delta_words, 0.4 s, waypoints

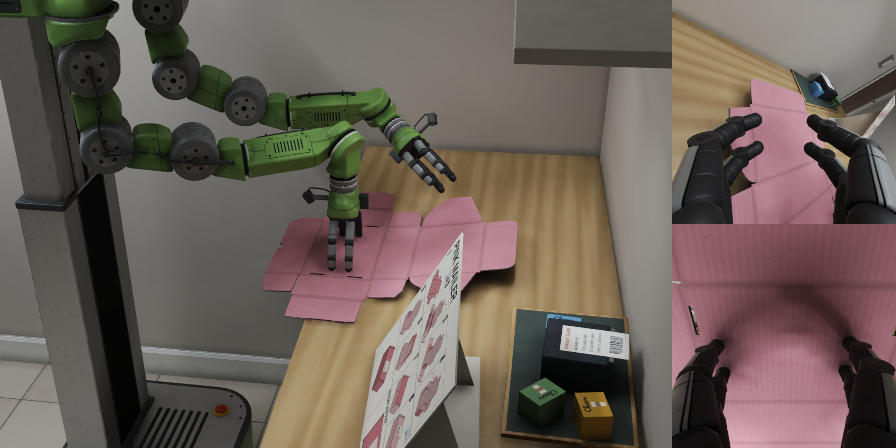R -8 1057 1813, 0 100 0, 17 0 99, 126, tips 19 -74 146, 18 73 147, -18 74 146, -18 -75 147. L 207 942 1916, 54 40 -74, -44 -62 -65, 49, tips 18 33 147, 18 -33 146, -18 -32 147, -18 33 147. Base. Camera 1931, -1 48 88, 100 3 0

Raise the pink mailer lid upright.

R left 5 down 11 near 1 tipleft 1 close 9t500506502i500493503m500497501r500501500 L right 52 down 22 near 7 tipaway 5 ccw 18 tipleft 15 open 1t500500500i500500500m500500500r500500500 B500500500
